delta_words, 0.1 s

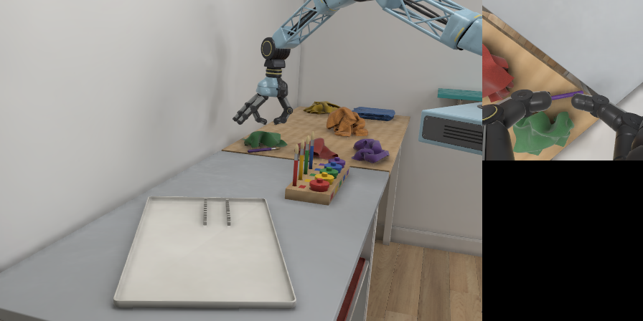R 123 383 2013, -2 100 -1, -96 -3 -27, 25, tips 0 -27 158, 30 125 157, 0 22 160, -30 125 157. Base. Camera 510, 1 25 97, 100 -4 0

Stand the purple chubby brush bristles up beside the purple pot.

R down 3 away 10 ccw 12 close 3t500502500i500500501m500500501r500500501 B500500500
